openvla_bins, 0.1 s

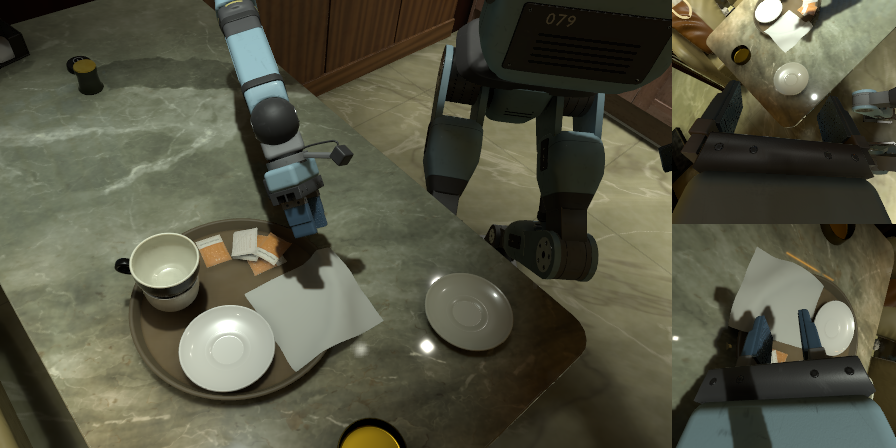R -43 2 912, 31 94 16, -34 27 -90, 34. L 469 -70 751, -90 32 30, 12 -47 87, 94. Camera 844, 8 -63 -77

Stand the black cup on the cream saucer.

113 125 125 132 141 133 93 128 128 128 128 128 128 255
